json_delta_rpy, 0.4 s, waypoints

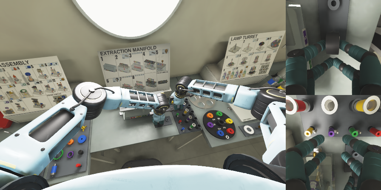R 461 -249 75, 0 0 -100, -100 -9 0, 30, tips 19 -23 131, 19 24 131, -19 23 131, -19 -23 131. L 380 -117 59, 0 0 -100, -99 -12 0, 13, tips 19 13 130, 19 -16 131, -19 -4 128, -19 5 128. Base. Head -5 55. Camera 126 -9 718, 57 -5 -82, -9 -100 0

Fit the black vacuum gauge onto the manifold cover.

{"right": {"position": {"x": -0.3, "y": -0.2, "z": -0.1}, "rotation": {"roll": -0.1, "pitch": -0.1, "yaw": -0.8}, "grip": 0.28, "thumb": {"thumb_x": 0.0, "thumb_y": 0.1, "thumb_z": 0.0}, "index": {"index_x": 0.0, "index_y": 0.1, "index_z": -0.1}, "middle": {"middle_x": 0.0, "middle_y": -0.3, "middle_z": 0.1}, "ring": {"ring_x": 0.0, "ring_y": 0.2, "ring_z": 0.1}}, "left": {"position": {"x": 0.1, "y": 0.0, "z": 9.4}, "rotation": {"roll": -0.2, "pitch": -0.2, "yaw": 0.0}, "grip": 0.00, "thumb": {"thumb_x": 0.0, "thumb_y": -32.0, "thumb_z": -21.0}, "index": {"index_x": 0.0, "index_y": 48.0, "index_z": -41.0}, "middle": {"middle_x": 0.0, "middle_y": 37.5, "middle_z": -35.5}, "ring": {"ring_x": 0.0, "ring_y": -36.5, "ring_z": -34.5}}, "base": {"forward": -0.2, "left": 0.1, "turn_left": 0.0}, "head": {"pan": -0.2, "tilt": -0.1}}
